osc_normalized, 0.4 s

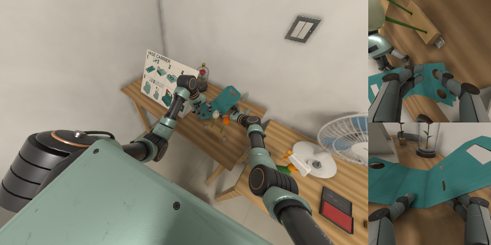R 734 62 22, 58 69 -44, 81 -56 19, 60, tips 0 -40 145, 12 38 147, -12 37 146. L 595 164 85, 25 -38 -89, -49 74 -45, 23, tips 0 21 145, 12 -19 147, -12 -19 147. Base. Head 29 54. Camera 119 36 638, 51 28 -81, 48 -88 0

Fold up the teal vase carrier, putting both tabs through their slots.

[0.000, 0.000, 0.000, 0.000, 0.000, 0.000, 0.03, 0.000, 0.000, 0.000, 0.000, 0.000, 0.000, 0.000, 0.000, 0.000, -0.031, 0.126, -0.063, -0.118, -0.146, 0.345, 0.63, 0.000, 0.000, 0.000, 0.000, 0.000, 0.000, 0.000, 0.000, 0.000, 0.000, 0.000, 0.000, 0.000, 0.000]
